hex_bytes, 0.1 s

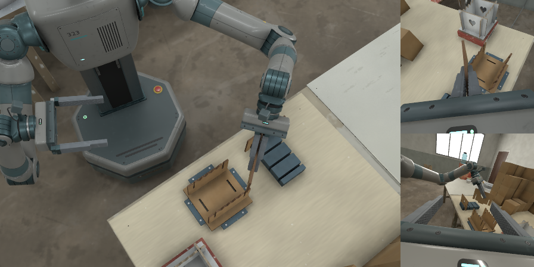R -274 956 451, 97 15 18, 19 -8 -98, 128. L 154 1089 365, -18 74 -65, -97 0 26, 6. Base. Camera 1298, 0 92 40, 100 0 0

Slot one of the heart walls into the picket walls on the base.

80080080080080080000087388381689C80075FFFF800800800
